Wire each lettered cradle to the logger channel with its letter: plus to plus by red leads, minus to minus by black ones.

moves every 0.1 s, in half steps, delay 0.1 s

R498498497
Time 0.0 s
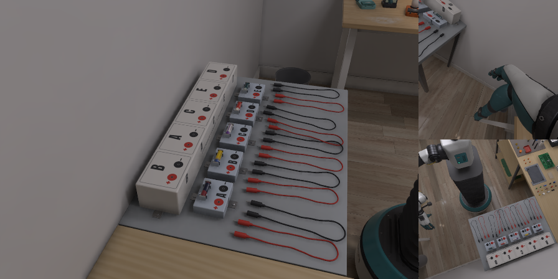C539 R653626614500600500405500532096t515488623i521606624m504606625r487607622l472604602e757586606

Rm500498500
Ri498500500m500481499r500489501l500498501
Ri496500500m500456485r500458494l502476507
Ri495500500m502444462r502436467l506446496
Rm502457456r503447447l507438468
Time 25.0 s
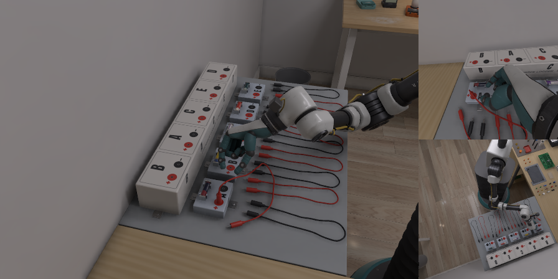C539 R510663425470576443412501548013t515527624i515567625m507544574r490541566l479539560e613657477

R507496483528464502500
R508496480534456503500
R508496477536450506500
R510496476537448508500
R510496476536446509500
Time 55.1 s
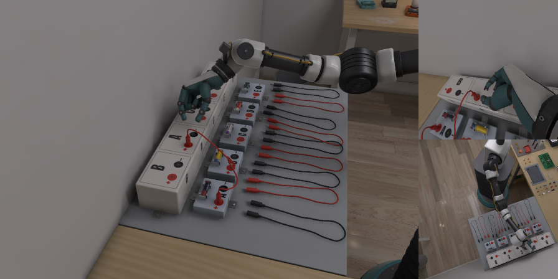C539 R485649468483567428404505528013t515527624i515567625m507543573r490540566l479539559e596622476

Ri500499500
hold
R504496499
hold
hold
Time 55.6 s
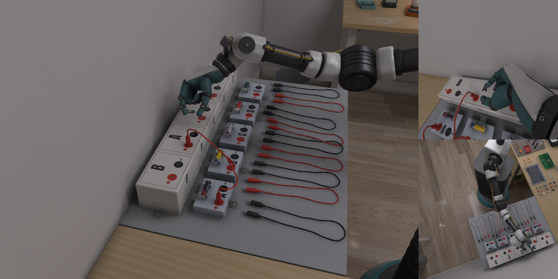C539 R485649467483567428404506528013t515527624i515566625m507543574r490540566l479539560e596622476

hold
R510496490504498502500
R518496480510494503500
R528498463516486506500
R537496449523480508500
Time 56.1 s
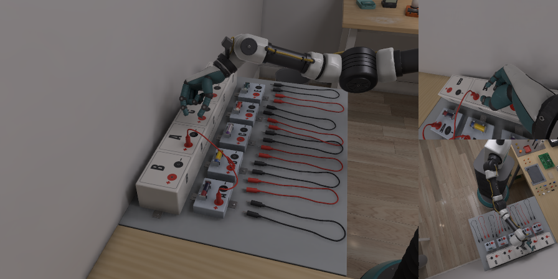C539 R487649465484570431403503525013t515527624i515566625m507543574r490540566l479539560e598627477

R549498431533474511500
R558500419538468515500
R563502410542462517500
R562502408543460518500
R561502410543460518500
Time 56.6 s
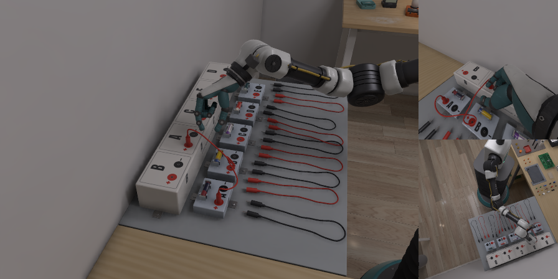C539 R500650447490588453401487497013t515527624i515566625m507543574r490540566l479539560e606640475

R556504413544460520500
R554504417542460521500
R550504419544460523500
R550506425542460524500
R548508426542460524500
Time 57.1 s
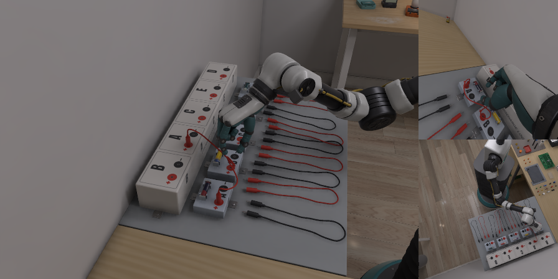C539 R514653425481598488415478452013t515527624i515566625m507543574r490540566l479539560e610650459

R549510431541460527500
R548514436541460527500
R545522443543462528500
R540530449541464530500
R530548459542466531500
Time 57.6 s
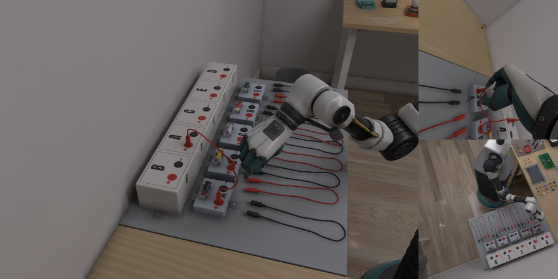C539 R524658410457589514442484420013t515527624i515566625m507543574r490540566l479539560e622660441

R518560470542468531500
R509566481537474528500
R503562493528480522500
R502552499518488514500
R502540499509494509500
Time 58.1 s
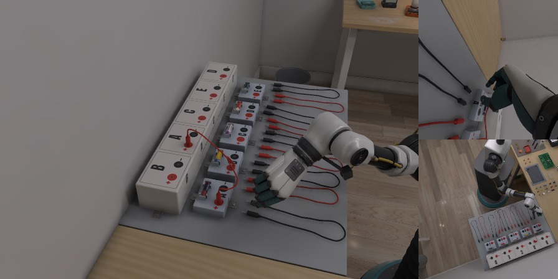C539 R525672406436573526461499408013t515527624i515566625m507543574r490540566l479539560e634666435

R502526499
R502514499
R502504499500500500500
hold
hold
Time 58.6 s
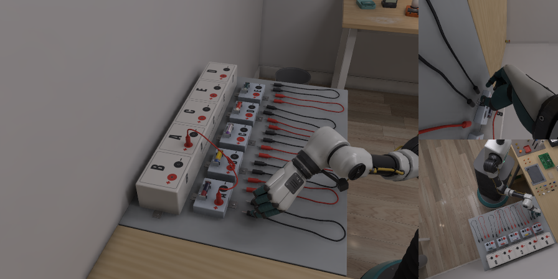C539 R525678406434571526463500407013t515527624i515566625m507543574r490540566l479539560e636667435

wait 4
R501496502
hold
hold
hold
R498508497
R495520496
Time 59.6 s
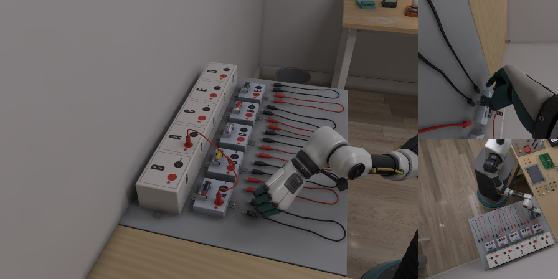C539 R525679406434571526463500407013t515527624i515566625m507543574r490540566l479539560e636667436

R493524497
R497522500
R500518500
R502514499
R502506499
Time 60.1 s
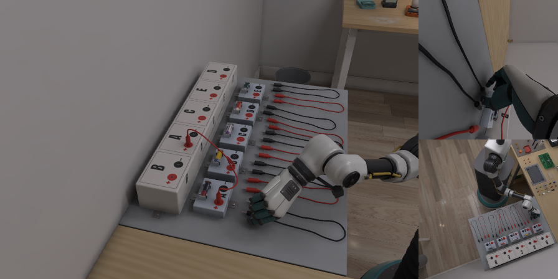C539 R524684406434571526463500407013t515527624i515566625m507543574r490540566l479539560e636667436

hold
Rt501505499i501496499r500500499
Rt502512497i502489497m500500497r500500497l500500498
Rt503518495i503483495l501500497
R504502499t502514496i502486496m500500497r500500497
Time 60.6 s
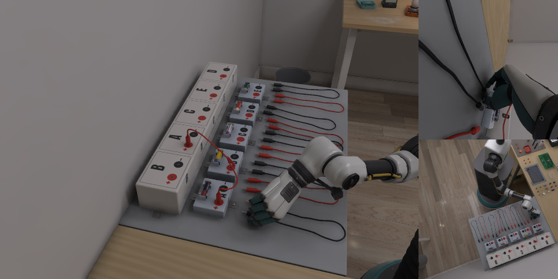C539 R523685406434570526463500407001t515535622i516559623m507543572r491540564l479539558e636667436

R504504499m500500497r500500497l501501497
Ri501490497m500500497
Rt502510497m500500497r500500497l500500498
Ri502489497m500500497r500500497l500500498
Rm500500497l500500498
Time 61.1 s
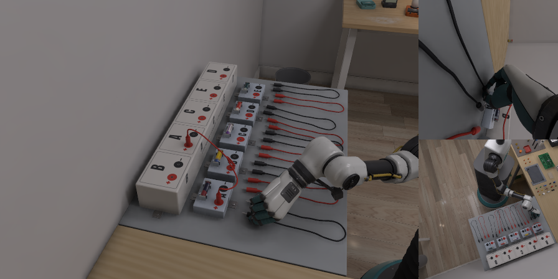C539 R524685406434570526463499407000t515536622i516559624m507544567r491540560l479540555e636667436

Rt501511497i502488496m500500497r499501497l500501498
hold
Rt501512497m500501498l500501498
hold
Rt502512496i502487496m500501498r500501499l500501499
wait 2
Rr500502499
hold
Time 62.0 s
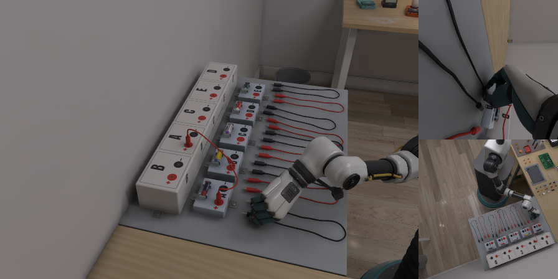C539 R524685406434570526463499407000t515536623i516558624m507545563r490543556l478542551e636667436

hold
R503496500
R501484502
R498462501491500494500
R498442501477502492500t501507498i501492497
R496434505461502486500t501503500i501496499
R496436508450504482500t501503499
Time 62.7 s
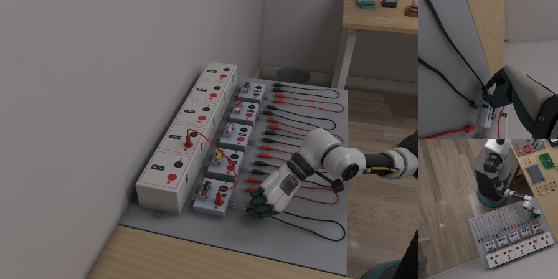C539 R523676406439577516462488408001t515535623i516558624m507545562r490543556l478542551e632666441

R493442510443508479500t501505498m500500501
R491452509442510478500t500505498
R493462507442514478500
R493470507445518478500t500504499
R495478506446522477500t500505499i500495498
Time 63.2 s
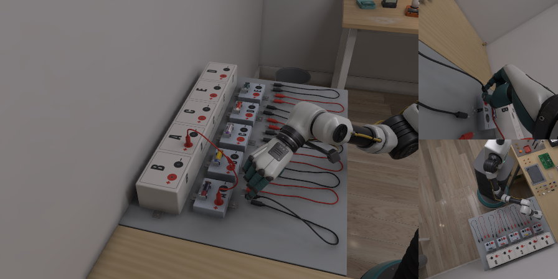C539 R521665407454586479447455429001t515535623i516559625m507545563r490543556l478542551e626662457

R493482507446524477500r500500501
R495486506448526476500
R495488506452530475500
R494490505454532474500
R495492504456534473500
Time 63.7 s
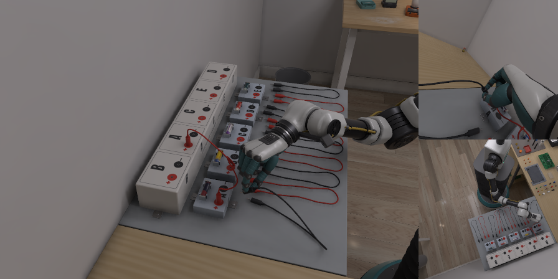C539 R519662408463581453425445464001t515535624i516559624m507545563r490543557l478542551e627663462

R495490504459538473500
R495490504462540471500
R497490502463542470500t501506498i501494498
R497490502467542467500i501495499
R497490502471544467500
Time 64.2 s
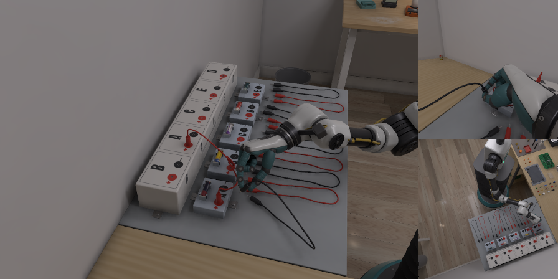C539 R518660409464570438407466515001t515535623i516559624m507545563r490543557l478542551e630665456

R494488505473544465500t501505499r500500499
R485486521475544466500t501506499i501493498
R474484539481542467500t501508498i501491497
R463490561489528478500t501507498i501493498m500500499
R458500572496512491500t501509497i501492497
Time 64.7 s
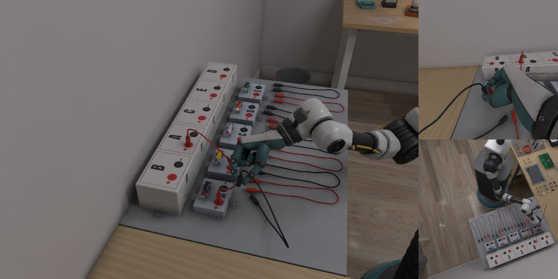C539 R513658414461568438413496550001t515535624i516558625m507545563r490543556l478542551e623661451

R467522561t501505498i501495498
R481538536m499500500
R495544514t501506498i501494498
R500536503t501505499i500495499m500500501
R502526499
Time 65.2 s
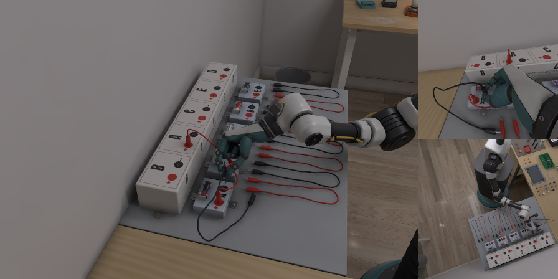C539 R506667425461568438414498552001t515535623i516559625m506545563r490543556l478542551e622660458

R503516500
R503506500
Rt501506498i501494498
hold
hold
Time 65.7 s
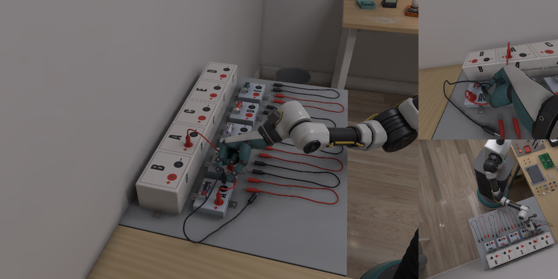C539 R506670426461568438415498552001t515536624i516559625m507545563r490543556l478542551e623661458

hold
hold
hold
hold
hold
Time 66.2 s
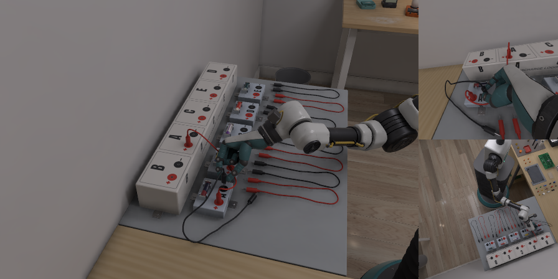C539 R506670426461568438415498552001t515536624i516559625m507545563r490543556l478542551e623661458

hold
R501506502494500502500
R502516503487500502500
R502516503490500503500
R501510502
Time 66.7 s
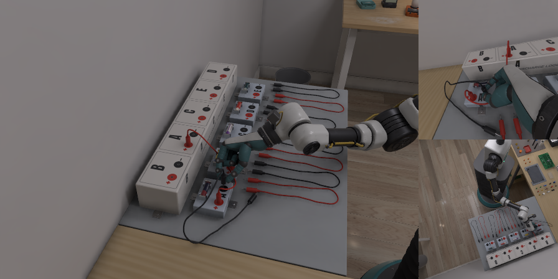C539 R506672426460565435414500552001t515536624i516559625m507545563r490543556l478542551e624661460

R502504499498500501500
R503502498
hold
R503498500
hold
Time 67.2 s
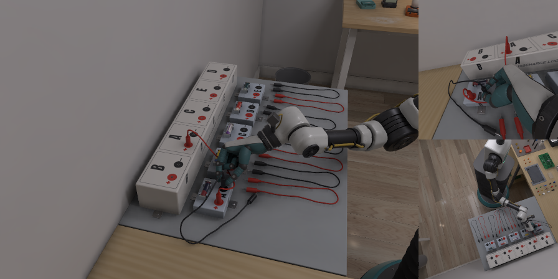C539 R506673426460564434414500552001t515536623i516559625m507545563r490543556l478542551e625661460

hold
hold
hold
R500500500501484502500t500508498i501492498
R498502501502468503500t500509497i501491497
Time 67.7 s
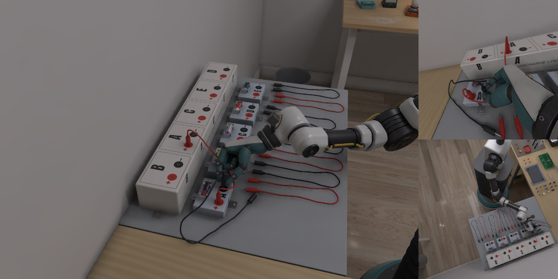C539 R506674426462564433412500548001t516536623i516559625m507545563r490543556l478542551e624661461

R497502502501462502500t501510497i502490497
R497502502500466500500t501513496i502487495
R500500500500492500500t501515495i503485494m500500499
R506500498500520500500t501517494i503483493
R511500492500536500500t501519493i504481492
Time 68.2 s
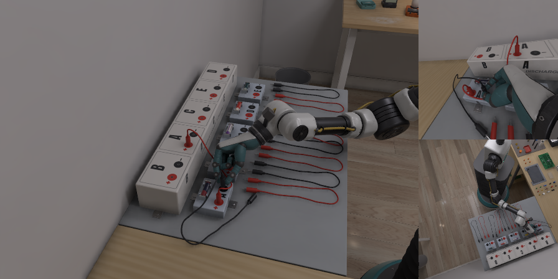C539 R506674426469564429408499539000t517537623i517558625m507545563r490543556l478542551e622658465

R510500493500536500500t501521492i503479491
R505500496500510500500
R498500501501486502500t501521491i499479490
R498498501501496502500
R502500499500518500500
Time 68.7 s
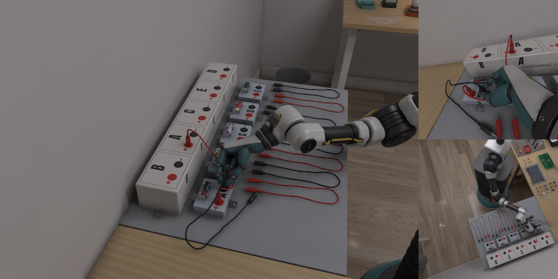C539 R506675426464564432411499546000t516542622i517552623m507545562r490543556l478542551e624660463

R505498494500520500500t502516493i503485493
hold
Rt499498503i499504503m499499512r500497510l501497508
hold
Rt500500502i500501502
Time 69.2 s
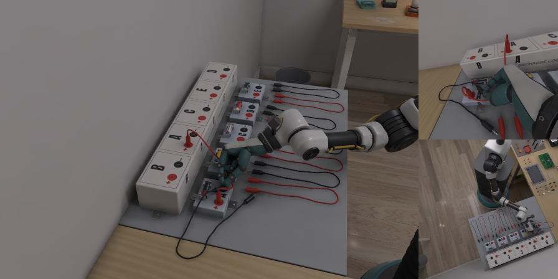C539 R506675426460564435414498551000t515541624i516555625m506543573r490540565l479539558e625662460

Rt500504500i500496500
Rt500506500
Ri501495499
Ri501494499
Rt500505499
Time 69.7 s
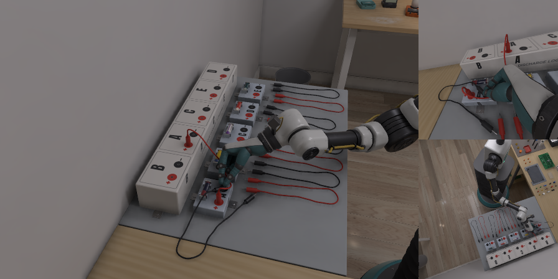C539 R506675426459564435414498551000t515543626i516554626m506544574r490540566l479539559e625662460

Rt500503499i500497499
Rt501488499i499510499
Rt501486499i499512499
Rt500487499
hold
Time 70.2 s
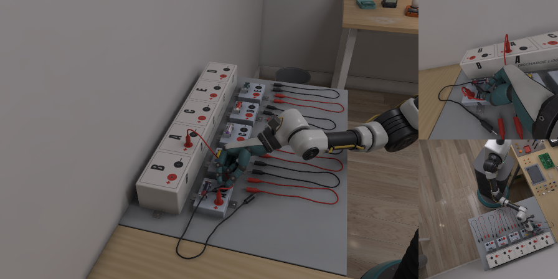C539 R506675426460564435414498552009t515530625i516564625m506544574r490540566l479539559e625662460

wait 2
Rt500499500
hold
R502494499
R502488499
R503476498
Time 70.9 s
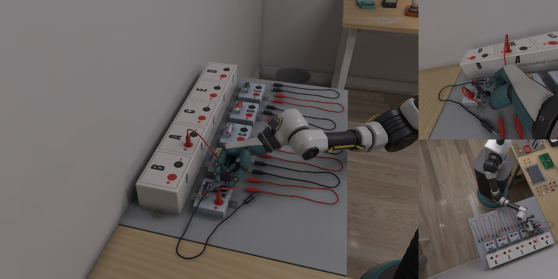C539 R506675426460564435414498551011t515529624i516565625m506544574r490540566l479539559e625662460

R502464496
R502468496
hold
R502492499
hold
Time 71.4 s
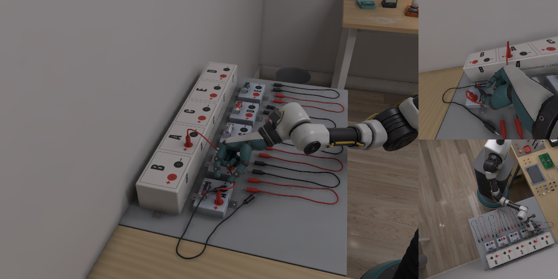C539 R506670425460564435414498552011t515529624i516565625m506544574r490540566l479539559e624661460

hold
R509486509t500498500i499501500
R514474517
R521460529t500499500
R528452539i500501500
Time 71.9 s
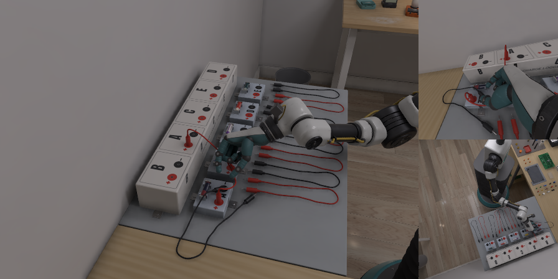C539 R509664430459564435414498552013t515527624i515566625m506544574r490540566l479539559e625661465

R531444547
R530444542
R520460525
hold
R502496499
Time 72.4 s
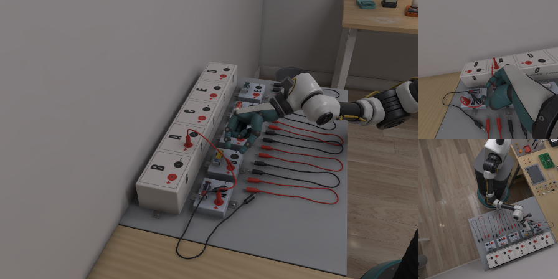C539 R514656437459564435414498552013t515527624i515566625m506544574r490540566l479539559e626657478

hold
hold
R504478499
R504458499
R502446499
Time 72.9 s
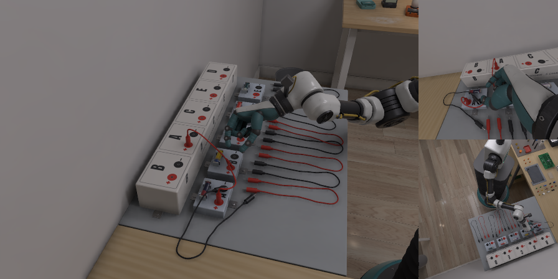C539 R514651437459564435414498552013t515527624i515566625m506544574r490540566l479539559e625656479

R502450499
R503466498
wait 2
R502496499
hold
B502498505
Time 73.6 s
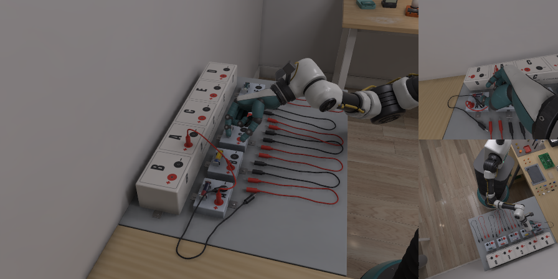C539 R513646437460564435414498552013t515527624i515566625m506544574r490540566l479539559e623654480

B508493519
B514487535
B517485542
B515487537
B508493520
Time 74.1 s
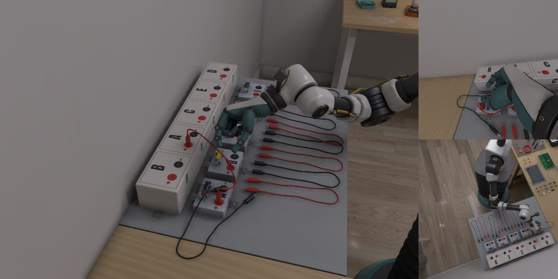C539 R502646419467564430409499541013t515527624i515566625m506544574r490540566l479539559e607654473

hold
hold
hold
hold
hold
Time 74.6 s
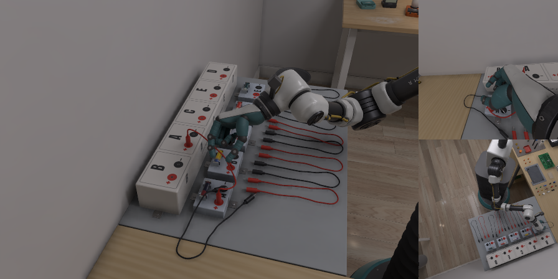C539 R503645417468564430409498541013t515527624i515566625m506544574r490540566l479539559e606654473

hold
hold
hold
R506496501506510495500
R504500502515520489500
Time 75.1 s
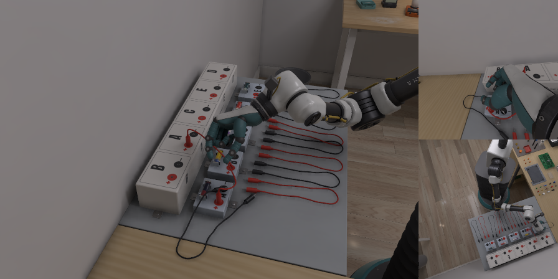C539 R503646418467565432410499543013t515527624i515566625m506544574r490540566l479539559e605654471

R504504502523532481500
R504506502529540475500
R507506503534542468500
R505510504534540465500
R505518504535538463500
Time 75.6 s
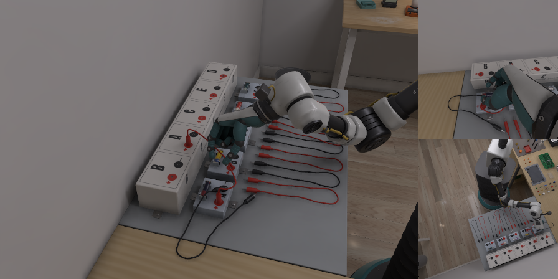C539 R503649419466584458426503567013t515527624i515566625m506544574r490540566l479539559e599653443

R504532505536536462500
R502544503533530467500
R502554503527522476500
R504552502517512486500
R503542500510506493500
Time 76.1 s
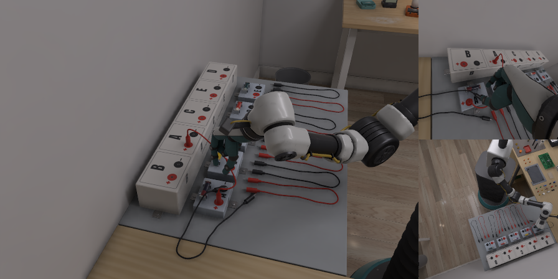C539 R504660422485598490446501584013t515527624i515566625m506544574r490540566l479539559e595646428

R503528500
R502516499
R503506500
hold
hold
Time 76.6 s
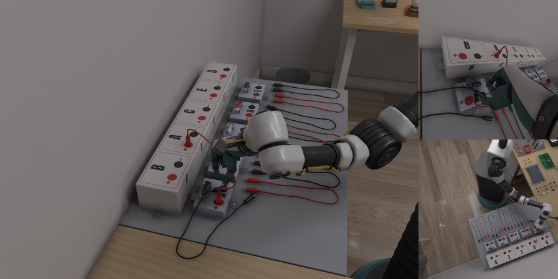C539 R504667422487599492448500585013t515527624i515566625m506544574r490540566l479539559e596647427

hold
R500506497500498500500
R499520496499496498500
R499538496499496498500
R500544497
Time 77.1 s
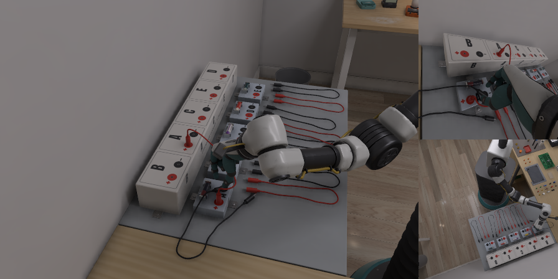C539 R503673421488599491446501584013t515527624i515566625m506544574r490540566l479539559e597647428

R502538499
R502520499
R503508500
hold
hold
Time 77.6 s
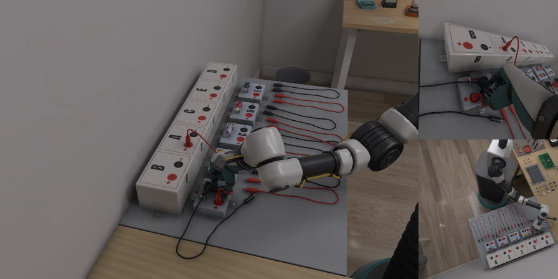C539 R503677421488599491446501584013t515527624i515566625m506544574r490540566l479539559e598649428

Rt500505500i500496500
R503502500
Ri500496500
Rt500506500i500496500
Rt500506500i500496500
Rt500506500i500495500
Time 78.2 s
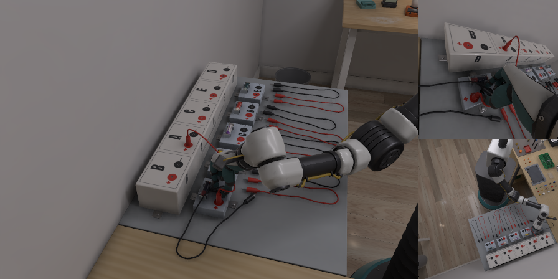C539 R503677421488599491446501584007t515531625i515561625m506544574r490540566l479539559e598649428

Rt500507499i501495500
Rt500508499i501495500
Rt500507498i500496499
Rt501513496i502489496m500500498r500501498l500501499
Rt502519493i503483493m500500497r500500497l501500497
